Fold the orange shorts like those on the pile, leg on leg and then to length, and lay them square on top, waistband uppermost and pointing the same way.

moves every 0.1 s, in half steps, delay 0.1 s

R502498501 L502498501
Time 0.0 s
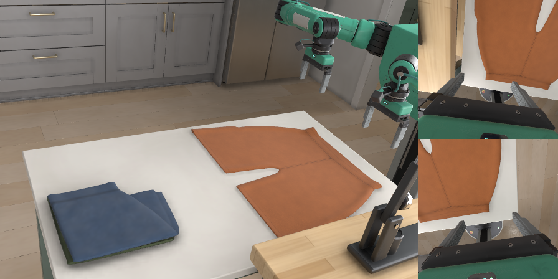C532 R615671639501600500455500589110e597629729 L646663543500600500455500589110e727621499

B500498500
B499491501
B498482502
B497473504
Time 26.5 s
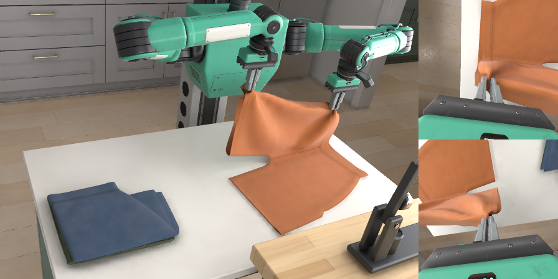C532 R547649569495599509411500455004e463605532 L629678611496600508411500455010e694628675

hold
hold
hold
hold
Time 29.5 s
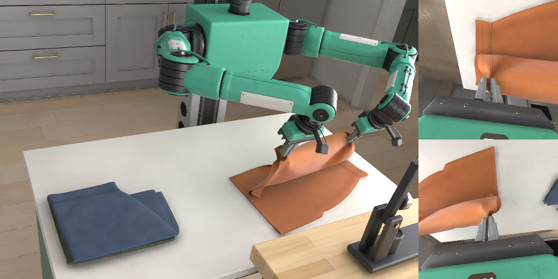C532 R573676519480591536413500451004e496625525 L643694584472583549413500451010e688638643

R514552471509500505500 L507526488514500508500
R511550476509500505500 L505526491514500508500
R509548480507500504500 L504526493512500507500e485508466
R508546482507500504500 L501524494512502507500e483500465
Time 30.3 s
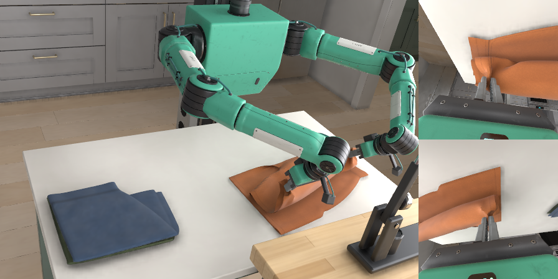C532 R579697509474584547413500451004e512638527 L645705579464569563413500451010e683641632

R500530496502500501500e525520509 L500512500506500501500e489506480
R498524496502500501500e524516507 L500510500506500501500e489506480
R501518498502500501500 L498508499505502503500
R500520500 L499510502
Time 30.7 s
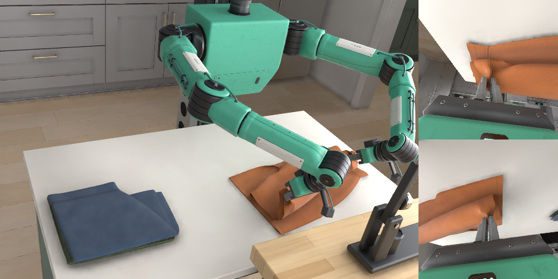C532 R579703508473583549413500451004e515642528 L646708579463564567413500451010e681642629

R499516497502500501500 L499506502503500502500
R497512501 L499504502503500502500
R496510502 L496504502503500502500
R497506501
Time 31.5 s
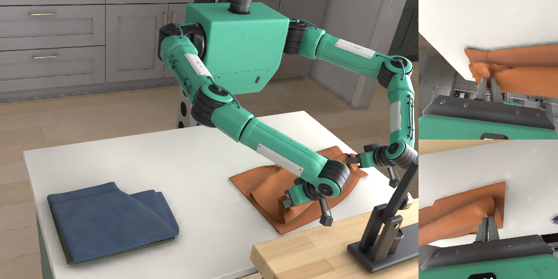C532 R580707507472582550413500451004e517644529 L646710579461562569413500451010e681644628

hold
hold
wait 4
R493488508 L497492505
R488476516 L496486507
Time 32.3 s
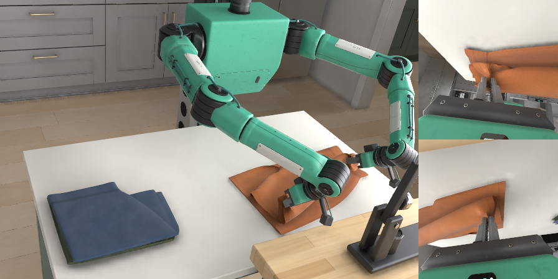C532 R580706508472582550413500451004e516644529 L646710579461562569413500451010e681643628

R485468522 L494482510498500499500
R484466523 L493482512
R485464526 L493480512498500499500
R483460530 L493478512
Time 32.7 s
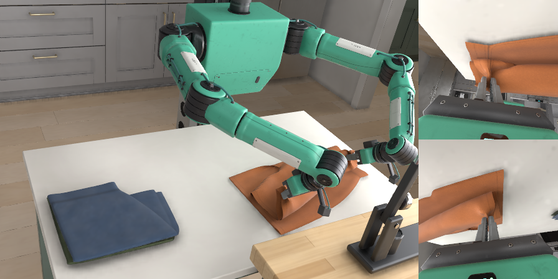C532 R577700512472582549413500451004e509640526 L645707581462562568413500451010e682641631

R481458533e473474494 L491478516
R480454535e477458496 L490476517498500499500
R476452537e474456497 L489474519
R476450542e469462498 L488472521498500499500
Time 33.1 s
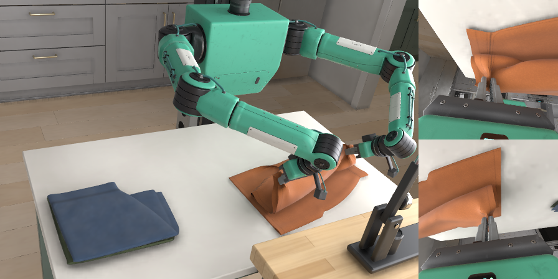C532 R574692519472582549413500451004e501631525 L643702584462564567413500451010e684639634

R473452542 L487474523498500499500e507482516
R472450544 L486472524498500499500
R472448549 L485470526498500499500
R471450550 L484470528498500499500
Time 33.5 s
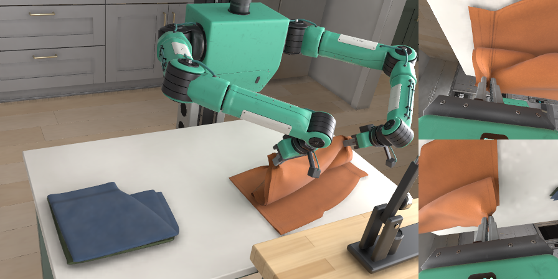C532 R568681528472582549413500451004e492624525 L641697588463565566413500451010e686635639

R469450551 L483468530498500499500
R470450552 L482470531498500499500
R470452552 L482472531498500499500
R469454554 L483472530498500499500
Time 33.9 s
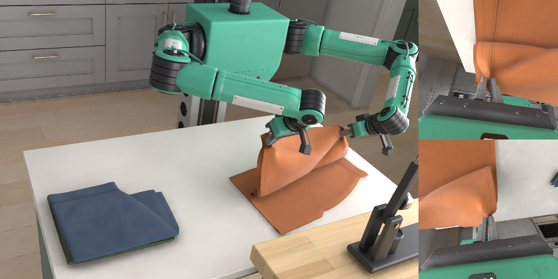C532 R562671538472582549413500451004e484619525 L637691595463566565413500451010e689633645

R469456554e473476507 L484472528497500498500
R470458552e474476508 L484476528e504484516
R471460550e475480507 L484478528498502499500
R472462549e478482506 L485478526498502499500
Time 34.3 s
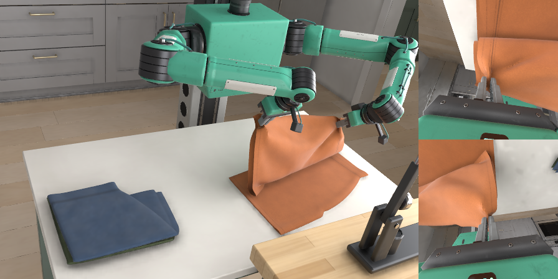C532 R556662550472582550413500451004e477614527 L634686601464568564413500451010e690629650

R473466547e480484507 L485480526497500501500
R474468545e480486507 L486482524497498501500
R476470542e485488505 L487484523497500498500
R478474538e485488505 L488484521
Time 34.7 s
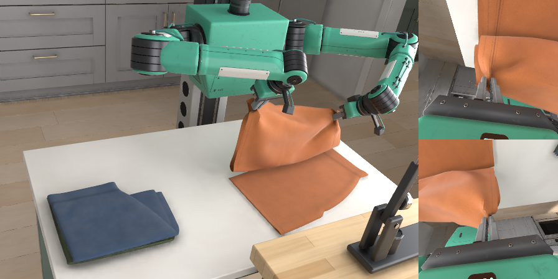C532 R551655559472582550413500451004e472610528 L631682606464570562413500451010e691628654

R480478535 L490486517
R483480530 L491488516
R490488517 L494494510500500500500
hold
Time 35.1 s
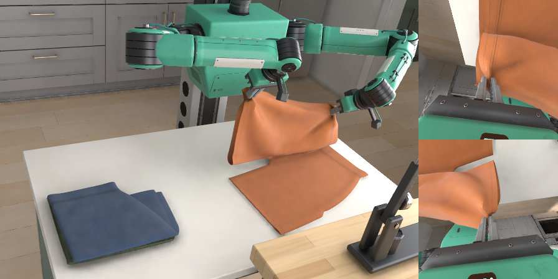C532 R547651565472582550413500451004e469609530 L630679609465570562413500451010e692627656

hold
hold
hold
hold
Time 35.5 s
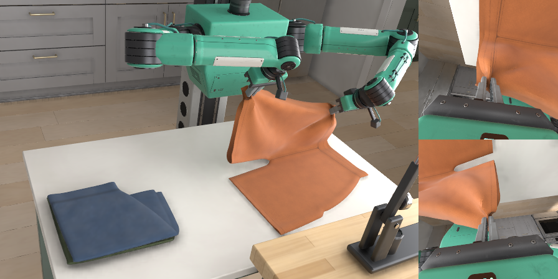C532 R547651566472582550413500451004e469609529 L630680609465570562413500451010e692627656

hold
hold
hold
L497498501498500499500
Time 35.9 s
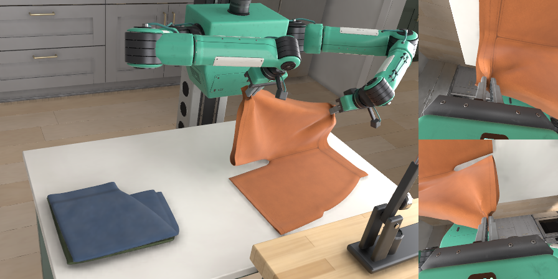C532 R547651566472582550413500451004e470609529 L629680609465570562413500451010e692627656

hold
hold
L499498502
hold
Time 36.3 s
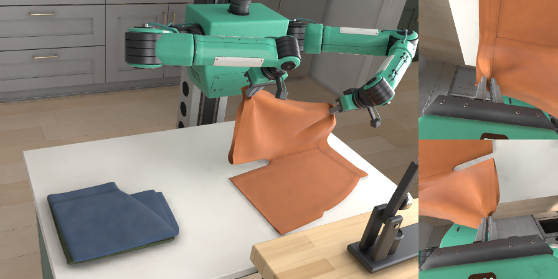C532 R547651566472582550413500451004e470609529 L629680609465571561413500451010e692627656

hold
hold
hold
hold
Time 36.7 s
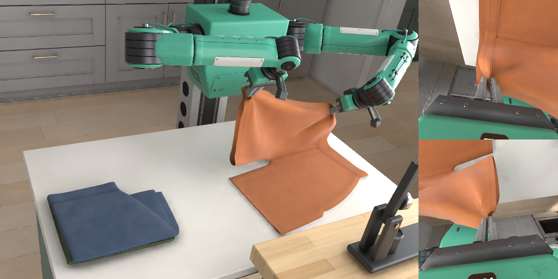C532 R547651566472582550413500451004e470609529 L629680609465571561413500451010e692627656

L499498502
hold
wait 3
R495506504 L499502502
R494514506 L500504500502500501500
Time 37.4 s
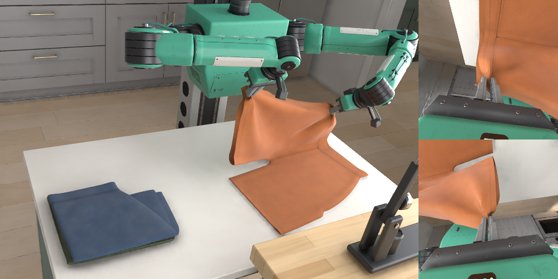C532 R547651566472582550413500451004e469609529 L629680609465571561413500451010e692627656

R494520506 L501506498
R497524505 L501508498
R498526503 L501508498
R496524502e504508498 L502510497502500501500
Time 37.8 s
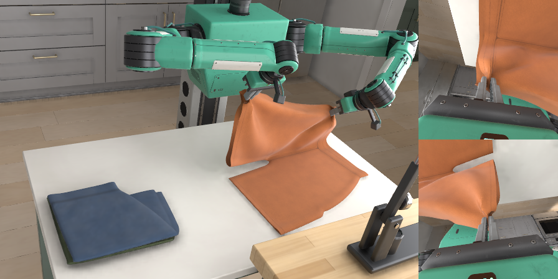C532 R546656567472582550413500451004e469612529 L630681608465570562413500451010e692628656

R497524501 L501510494
R500524500 L502510492
R502524497 L506510490
R503522490 L506510490502500501500
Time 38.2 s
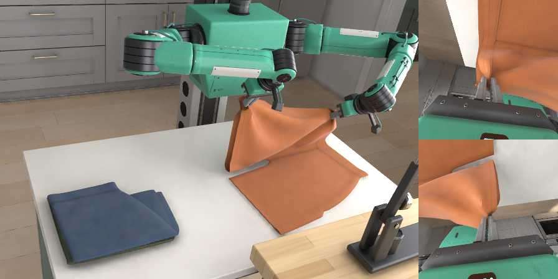C532 R546662566472582550413500451004e469614528 L631684607465569563413500451010e691629654

R506520485 L507510488
R510520483 L508510486502500501500
R513518477 L507510483
R514518471e521508496 L507510483502500501500
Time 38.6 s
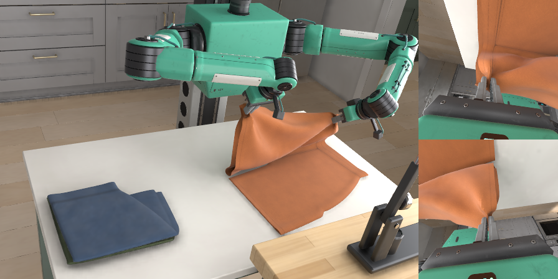C532 R549667562472582550413500451004e471617527 L633687603464568564413500451010e691631651

R517518466e521506496 L507510483
R519518463 L507512483
R519518463 L507512483502500501500
R518522464 L506514485
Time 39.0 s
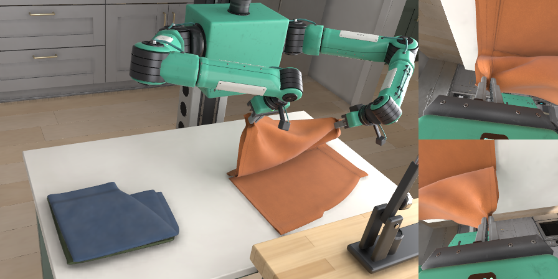C532 R553671554472582550413500451004e475619526 L635690599463567565413500451010e690632648

R518524469 L508514486
R515526469 L507514488
R514526471 L507512488500500500500
R513528473e523512497 L504512489502502501500
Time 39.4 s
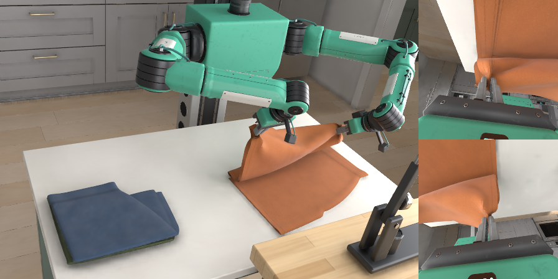C532 R557676548472582550413500451004e480623525 L637693596463567565413500451010e689634645

R511526476 L504512489
R509522480 L505510491
R506512490 L503506495
L500500500
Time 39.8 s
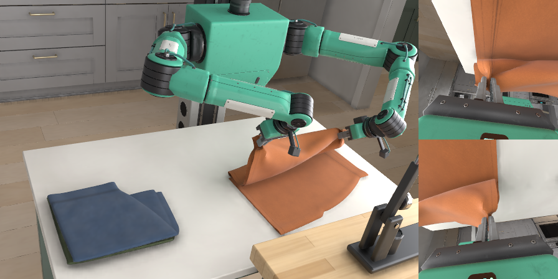C532 R559682543472582550413500451004e483624524 L638695594463566566413500451010e688635643

hold
hold
hold
hold
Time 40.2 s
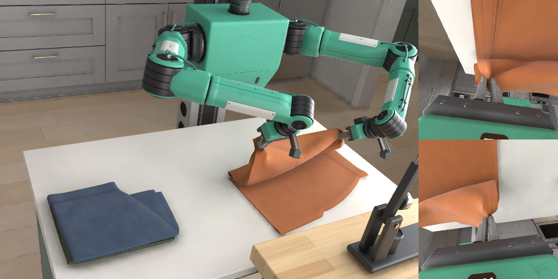C532 R560682543472582550413500451004e483624524 L638695594463566566413500451010e688635643

hold
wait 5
R498500499 L499500502
R502508492 L500504496502500501500
R509518484 L503510490
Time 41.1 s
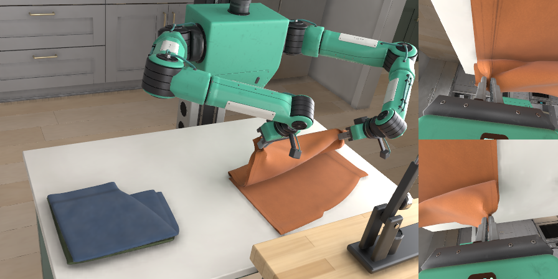C532 R560683542472582550413500451004e483625524 L638696593463565566413500451010e688636642

R513524477 L506514485502500501500e492504482
R515526474 L508516486502500501500
R514530471 L509518484502500501500
R516534468 L509520484502500501500
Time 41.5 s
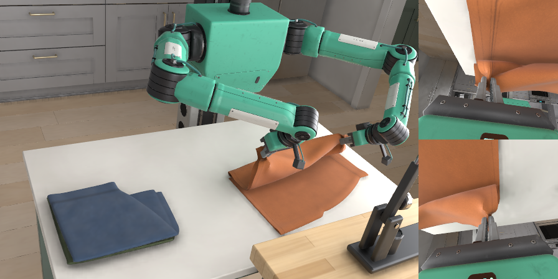C532 R563689536472582550413500451004e487628524 L640700590462564567413500451010e686637639

R518534464 L508518482502500501500
R520538465 L509518480503500499500
R519540463 L511520481503500502500
R520542461 L511520481503500502500
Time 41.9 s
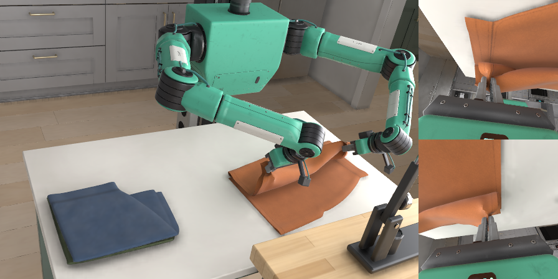C532 R568698527472582550413500451004e494634524 L643705585461562568413500451010e684640634

R520538461e548520504 L510520483503500502500
R521536464 L508518482e484514472
R518530464 L507516483502500501500e484512472
R515526469 L506510485502500501500e484508472
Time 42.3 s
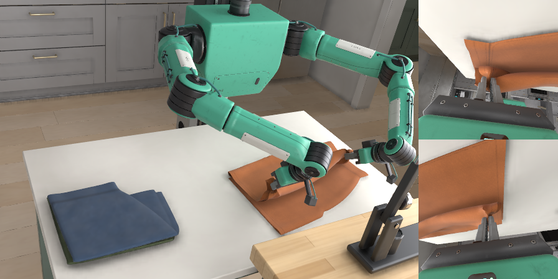C532 R573706519472582550413500451004e503637525 L645709581461560570413500451010e682643630

R513524473 L507512488503500502500
R515520474 L507510488503500502500
R513514473 L506508490
R512510475 L505504491
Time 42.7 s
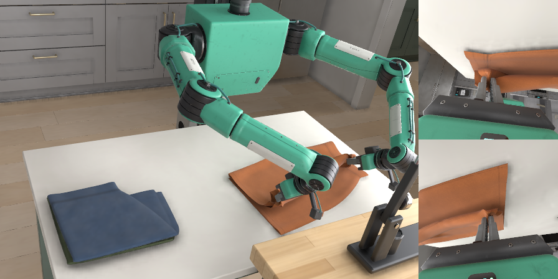C532 R576710514472582550413500451004e510641527 L647711578460558571413500451010e679646626

R510508478500500500500 L502502492500500500500
R511506481 L502502492
R508502482 L502502492
R507500483 L501502494
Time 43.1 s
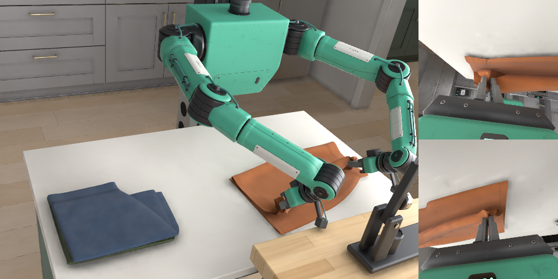C532 R579711509472582551413500451004e516644529 L648712576460558571413500451010e678647624

R505500487 L502500497
R504500489 L502500497
hold
hold
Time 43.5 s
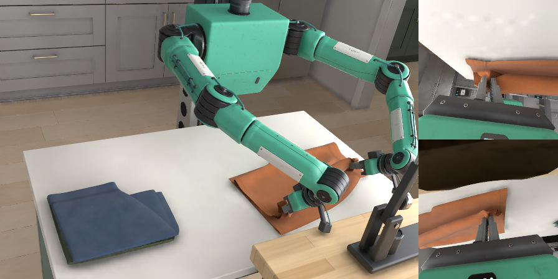C532 R580712506472582550413500451004e520645530 L648712575460558571413500451010e677647623

hold
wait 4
L499498497
R496500502 L501500494498500499500
R496504502 L504502493495500497500
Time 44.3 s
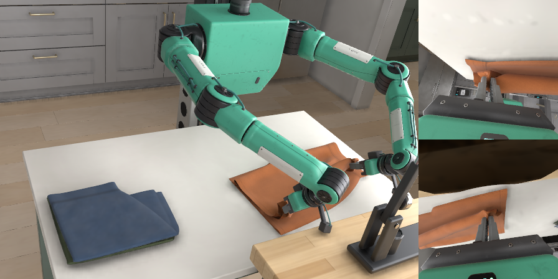C532 R580712506472582550413500451004e520645530 L648712575460558571413500451010e677647623

L505502491495500497500
R499502502 L504500493495500497500
R499502502 L501500494
hold
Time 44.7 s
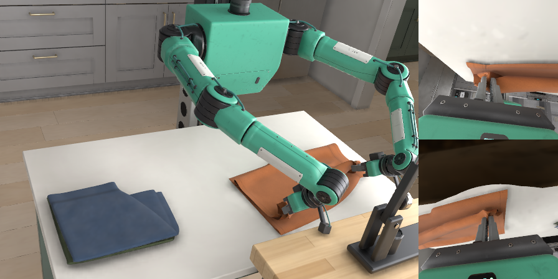C532 R580713506472582550413500451004e520646530 L650713573461561569413500451010e677647622

L498500499498502499500
hold
hold
hold
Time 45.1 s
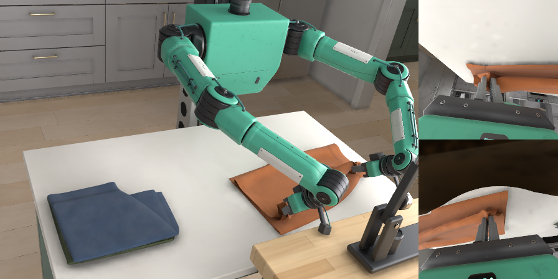C532 R580713506472582550413500451004e520646530 L650714572462562569413500451010e676647622

R496498502500500500540 L499498502500498500540
R497498501500500500540 L499496502500498500540
R497498501500500500540 L499496502500500500540
R499498502500500500524 L499498502500500500522
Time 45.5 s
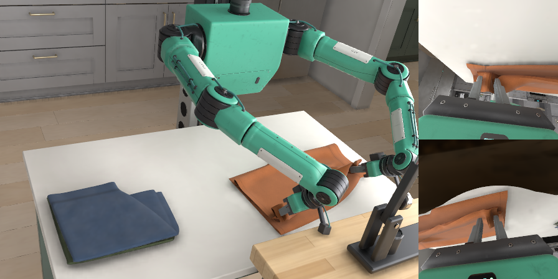C532 R580713506472582550413500451043e520646530 L650713572461562568413500451049e677647622

L497498501
hold
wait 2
R497496501 L500498500
hold
